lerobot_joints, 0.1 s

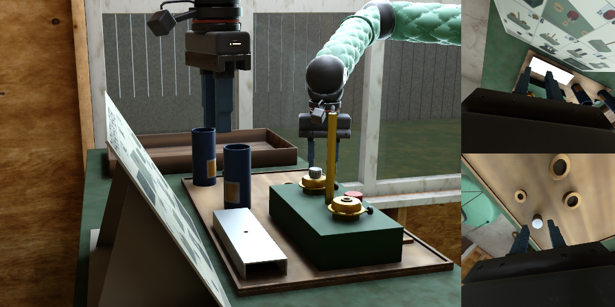R joints 96 25 -105 104 -88 77 -17, 720 36 61, 1 0 -100, 99 10 1, 38. L joints 111 58 -107 84 101 -92 -118, 852 511 252, 0 0 -100, 61 -79 0, 29. Torso joints 613. Camera 690 1215 388, 19 -95 -24, -98 -20 -1
{"right_j1.pos": 96.1, "right_j2.pos": 24.9, "right_j3.pos": -104.6, "right_j4.pos": 104.4, "right_j5.pos": -88.4, "right_j6.pos": 76.5, "right_j7.pos": -17.1, "right_grip.pos": 34, "left_j1.pos": 110.9, "left_j2.pos": 58.0, "left_j3.pos": -107.1, "left_j4.pos": 84.0, "left_j5.pos": 100.6, "left_j6.pos": -91.5, "left_j7.pos": -117.9, "left_grip.pos": 27, "t1.pos": 612.7}

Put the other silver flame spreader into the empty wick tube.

{"right_j1.pos": 95.1, "right_j2.pos": 24.5, "right_j3.pos": -105.3, "right_j4.pos": 104.0, "right_j5.pos": -89.5, "right_j6.pos": 75.9, "right_j7.pos": -16.9, "right_grip.pos": 34, "left_j1.pos": 110.9, "left_j2.pos": 58.0, "left_j3.pos": -107.1, "left_j4.pos": 83.9, "left_j5.pos": 100.6, "left_j6.pos": -91.5, "left_j7.pos": -117.9, "left_grip.pos": 27, "t1.pos": 612.8}
